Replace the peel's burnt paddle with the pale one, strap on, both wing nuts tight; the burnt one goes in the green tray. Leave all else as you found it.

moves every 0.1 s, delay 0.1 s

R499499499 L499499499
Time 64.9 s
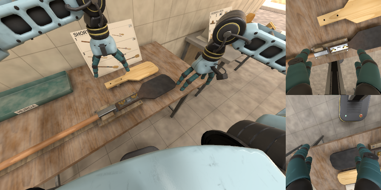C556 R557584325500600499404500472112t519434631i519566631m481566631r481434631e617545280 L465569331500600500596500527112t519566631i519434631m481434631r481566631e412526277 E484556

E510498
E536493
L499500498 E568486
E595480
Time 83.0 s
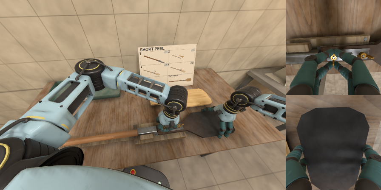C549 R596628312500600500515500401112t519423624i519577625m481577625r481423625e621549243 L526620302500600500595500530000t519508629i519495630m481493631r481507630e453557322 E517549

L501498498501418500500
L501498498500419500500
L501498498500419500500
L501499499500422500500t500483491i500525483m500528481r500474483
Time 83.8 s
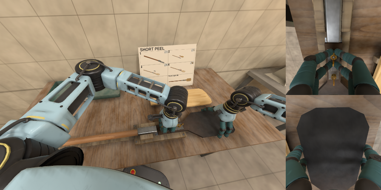C549 R596628312500600500515500401112t519423624i519577625m481577625r481423625e621549244 L526619302500600500483500599002t519511630i519492630m481491631r481509630e453557322 E517549

Rt500512506i500478508m500477509r500524509 L500483500500534500500i500496500
L499489500500556500500i500495500m500495500r500504500
Rt500511505i500479507m500478508r500523508 L499496500500571500500t499502501i500495501r500503501
Ri500481507m500480507r500521508 L499499500500577500500t499502501m500497500r500503501
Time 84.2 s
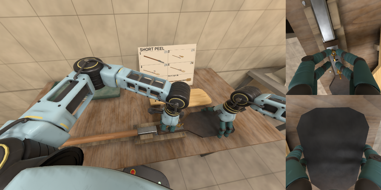C549 R596628312500600500515500401112t519423624i519576625m481577625r481423624e621549244 L527615302500600500532500595010t519513630i519487630m481486631r481514630e453556322 E517549

Rt500509504i500483507m500482507r500520508 L499500500500579500500t499502501
Rr500519508 L499499500500580500500i500498500
Rt500510505i500482507m500480508r500521508 L499499499500581499500t500501500
Rt500511505i500480508m500479508r500523509 L499499499500581499500r500501500
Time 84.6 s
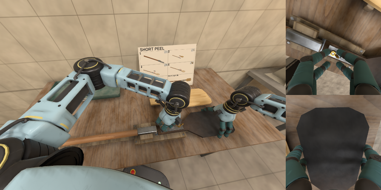C549 R596628312500600500515500401112t519422624i519577625m481577625r481423624e621549244 L527615302500600500594500535015t518515631i519484631m481484631r481515631e453556322 E517549

L499500499500581499500t500501500
L499500500500580500500
L499500500500580500500e500498500
L499500500500580500500
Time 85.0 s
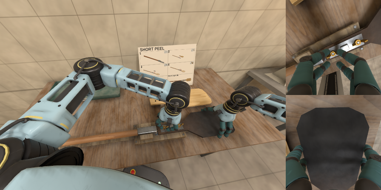C549 R596628312500600500515500401112t519423624i519576625m481577625r481423624e621549244 L527615302500600500580500439016t518516631i519484631m481484631r481516631e453556322 E517549

L499500499500581499500
L498501499500576499500t500496500i500505500m500505500r500495500
L498509499500554499500
L499516500500528500500t500496500r500495500
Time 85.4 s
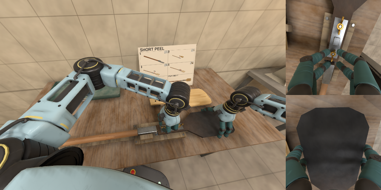C549 R596628312500600500515500401112t519423624i519576625m481577625r481423624e621549244 L526617302500600500517500401009t518513631i519488631m481488631r481512631e453556322 E517549

L499515500t500496500i500505500m500505500r500495500
L499509500500498500500t500496500i500505500m500505500r500495500
L499503499500475500500t500496500i500505500m500505500r500495500
L499501499500451500500t500500501i500505500m500500499r500497500
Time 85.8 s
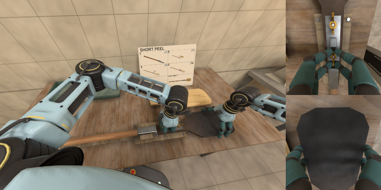C549 R596628312500600500515500401112t519423624i519576625m481577625r481423624e621549244 L526620302500600500519500402002t518510631i519492631m481491632r481508631e453558322 E517549

L499501499500432500500t500496498i500507497m500509496r500493497
L499501499500424500500t500486492i500520488m500523487r500479488
L499500499500420500500t500477486i500531478m500535476r500469478
L499500499500420500500t500476485i500533475m500537473r500467475e500500500
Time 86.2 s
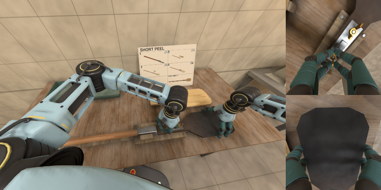C549 R596628312500600500515500401112t519423624i519576625m481577625r481423624e621549244 L526620302500600500583500444000t518508630i519494630m481492631r481506630e453559322 E517549

L499499499501419500500t500477486m500536474
L499499499501419500500r500468476
L500499499500419500500
L500499499500419500500
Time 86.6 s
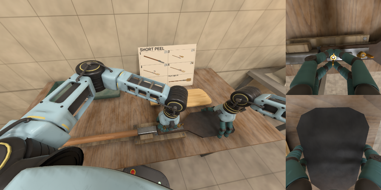C549 R596628312500600500515500401112t519423624i519576625m481577625r481423624e621549243 L526620302500600500596500529000t518508630i519494630m481492630r481506630e453559322 E517549

L500499499500419500500
L500499499500419500500
L500499499500419500500
L500499499500422500500t500483491i500526483m500528482r500474484
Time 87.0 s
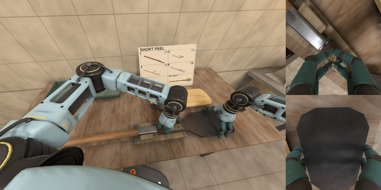C549 R596628312500600500515500401112t519423624i519576625m481577625r481423624e621549243 L526620302500600500537500593000t518508630i519494630m481492630r481506630e453560322 E517549

L501499499500439500500t500494497i500509495m500510495r500491495
L501498499500459500500t500501500i500499500m500499500r500501500
L501490500500485500500t500503500i500497500m500497500r500503500
L500483500500508500500t500504500i500495500m500495500r500505500
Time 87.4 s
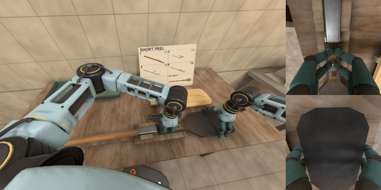C549 R596628312500600500515500401112t519423624i519576625m481577625r481423624e621549244 L526619302500600500484500599002t518511630i519492631m481489631r481508631e453561322 E517549

L500483500500535500500t500506500i500491500m500494500r500508500
L499490499500557500500t500504501i500493500
L499495499500571500500m500497500
L499498499501577500500m500499500
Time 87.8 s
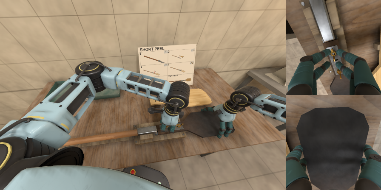C549 R596628312500600500515500401112t519423624i519576625m481577625r481423624e621549244 L527615302500600499544500590015t518516631i519484631m481484631r481515631e453559322 E517549

L499499500501580500500
L499500500500580500500
L499500500500581500500t500501500
L499500499500581499500
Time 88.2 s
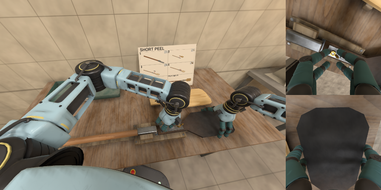C549 R596628312500600500515500401112t519423624i519576625m481577625r481423624e621549244 L527615302500600500594500533016t518516631i519484631m481484631r481516631e453558322 E517549

L499499499500581499500
L499499499500580499500
L499499499500580500500
L498500499500580500500
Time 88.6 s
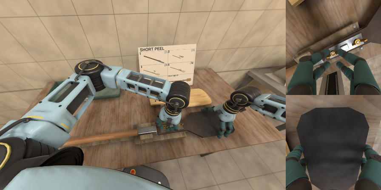C549 R596628312500600500515500401112t519423624i519576625m481577625r481423624e621549244 L527615302500600500585500447016t518516631i519484631m481484631r481516631e453558322 E517549

L498500500500581500500
L499501500500576500500t500495500i500504500m500505500r500496500
L499509500500553500500
L499516499500526500500t500495500m500505500r500496500
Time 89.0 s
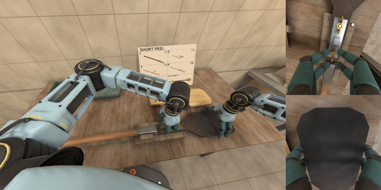C549 R596628312500600500515500401112t519423624i519576625m481577625r481423624e621549244 L527616302500600500519500402011t518513631i519486631m481487631r481513631e453558322 E517549

L499516499t500495500i500504500m500505500r500496500
Lt500495500i500504500m500505500r500496500
Lt500495500m500505500r500496500
Lt500501500i500504501m500500499r500496501
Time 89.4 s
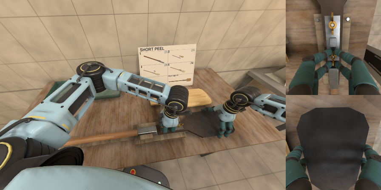C549 R596628312500600500515500401112t519423624i519576625m481577625r481423624e621549244 L527620302500600500512500401002t518508632i519490631m481491632r481509631e453559322 E517549

Li500499500m500499499r500498500
Lt500489495i500513494m500515493r500487494
Lt500479489i500526483m500529483r500474483
Lt500474484i500535475m500536474r500465474
L499499500500486499500t500476485
